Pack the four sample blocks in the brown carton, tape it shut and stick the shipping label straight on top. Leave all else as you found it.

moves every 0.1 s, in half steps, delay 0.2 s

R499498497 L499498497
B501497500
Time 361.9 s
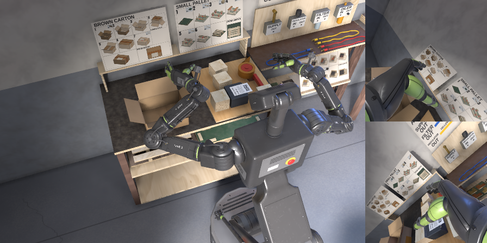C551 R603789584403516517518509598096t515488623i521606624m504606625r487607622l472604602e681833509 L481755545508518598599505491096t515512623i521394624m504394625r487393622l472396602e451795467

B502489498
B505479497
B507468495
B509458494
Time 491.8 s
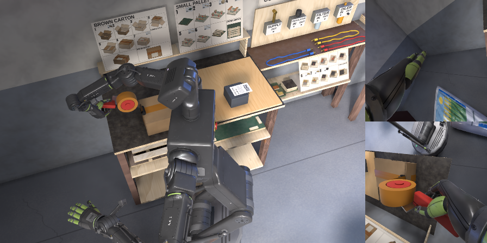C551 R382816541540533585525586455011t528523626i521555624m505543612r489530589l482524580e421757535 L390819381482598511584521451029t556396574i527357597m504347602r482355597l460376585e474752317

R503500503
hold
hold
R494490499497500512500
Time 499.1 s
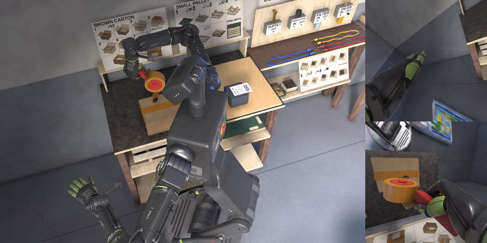C551 R427781566515570569462569439009t531527625i521559625m505544612r488529585l482522576e492739580 L383819407485598515571521433029t556396574i527357597m504347602r482355597l460376585e450752326

B487499421
B486499418
B486499418
B486498418
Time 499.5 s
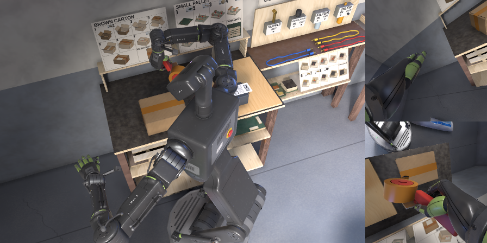C551 R465782580533570563447569450009t531527625i521559625m505544612r488529585l482522576e527739578 L383819438490598518552521417029t556396574i527357597m504347602r482355597l460376585e429752340

B487498418
B487499419
B487499422
B487499426
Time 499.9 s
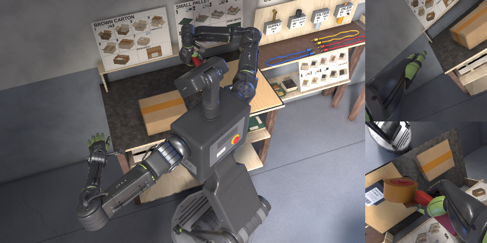C551 R505781584547570553437569465009t531527625i521559625m505544612r488529585l482522576e564739567 L389819467494598520530521407029t556396574i527357597m504347602r482355597l460376585e410752360

B488499429
B489499434
B490498440
B491499447
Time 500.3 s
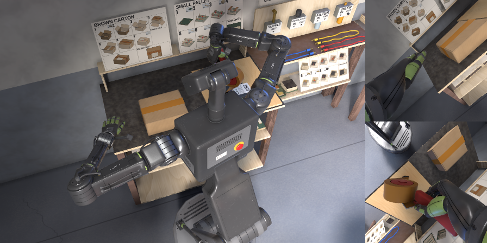C551 R540781579558570541431569480009t531527625i521559625m505544612r488529585l482522576e595739549 L401819490499598521508521403029t556396574i527357597m504347602r482355597l460376585e398752382

B492499454
B494499462
B495499470
B496500478
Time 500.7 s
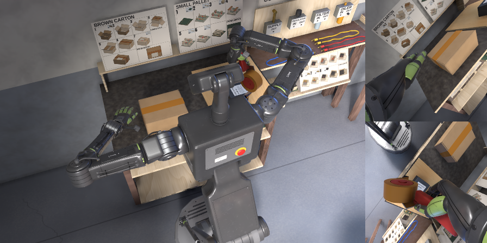C551 R563781572563570532428569490009t531527625i521559625m505544612r488529585l482522576e614739532 L412819505502598521493521402029t556396574i527357597m504347602r482355597l460376585e392752400

B498500486
hold
hold
hold
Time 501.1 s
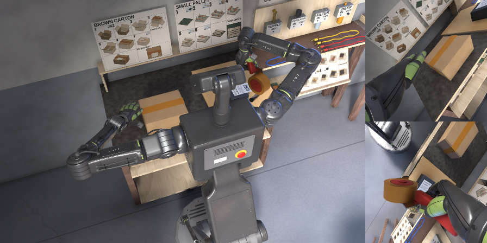C551 R571781568565570529428569495009t531527625i521559625m505544612r488529585l482522576e621739524 L417819510503598521488521403029t556396574i527357597m504347602r482355597l460376585e391752408

hold
hold
R502496496498498499500
R504498502498484499500 L494494498500506500500
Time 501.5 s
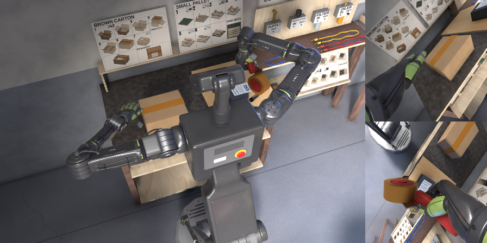C551 R571782568565570528428569495009t531527625i521559625m505544612r488529585l482522576e621739524 L417819510503598521488521403029t556396574i527357597m504347602r482355597l460376585e391752408

R504500506501470498500 L485486500500514500500
R505502509501462498500 L480482502500516500500
R507502509498462499500 L481482503500516500500
R509502508498462499500 L482484501500516500500
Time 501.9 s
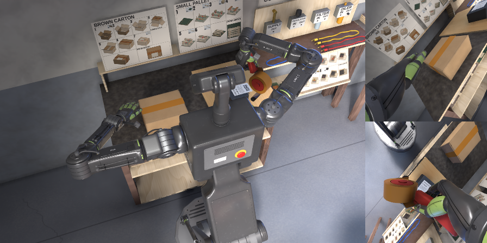C551 R571782570561570538430570484009t531527625i521559625m505544612r488529585l482522576e622739523 L415818510505598520482521404029t556396574i527357597m504347602r482355597l460376585e391751408

R509502508501462498500 L484482502503516499500
R508502508501462498500 L482484501502516501500
R508502508499462497500 L482482501502516501500
R507500509499462497500 L482482501500516500500
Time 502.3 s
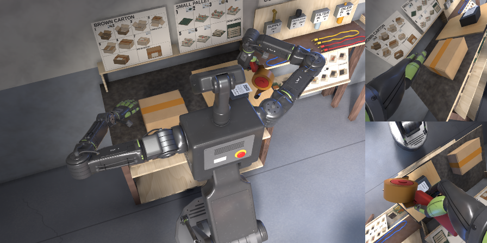C551 R573783573547569554438570465009t531527625i521559625m505544612r488529585l482522576e625741521 L411814511507598520471521407029t556396574i527357597m504347602r482355597l460376585e391751408

R509500510499462497500 L481482503500516500500
R510502513499462497500 L481484503500516500500
R510502513499462497500 L482484501501516498500
R511500515497462497500 L482484501500514500500
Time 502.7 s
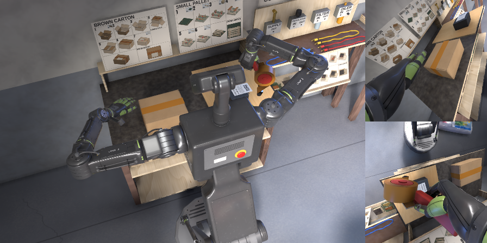C551 R574784576531569565451570448009t531527625i521559625m505544612r488529585l482522576e628743518 L407811512509598519460521411029t556396574i527357597m504347602r482355597l460376585e391753409

R512500518497462497500e504496495 L482484501502514501500
R513500521495464496500 L482484501502516501500
R513500521493464495500 L480482500500516500500
R513502521494462493500 L480484500500516500500
